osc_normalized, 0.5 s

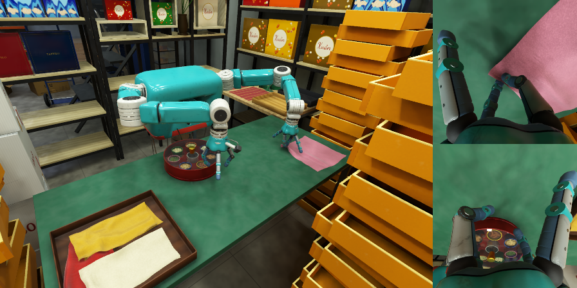R 542 -130 131, 0 0 -100, -57 -82 0, 50, tips 0 -32 123, 94 0 110, 0 32 123, -92 0 112. L 490 364 27, 0 1 -100, 0 100 1, 0, tips 0 1 123, 90 0 114, 0 -9 128, -89 0 114. Base. Camera 1097 -560 648, -68 52 -52, 59 81 4

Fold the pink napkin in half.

[0.000, 0.000, 0.000, 0.000, 0.000, 0.000, 0.20, 0.000, 0.000, 0.000, 0.000, 0.000, 0.000, 0.000, 0.000, 0.000, 0.000, 0.000, 0.000, -0.042, -0.248, 0.006, -0.014, 0.001, -0.030, 1.00, 0.000, 0.000, 0.000, -0.045, 0.000, 0.026, 0.000, 0.000, 0.000, 0.047, 0.000, 0.027, 0.000, 0.000, 0.000]
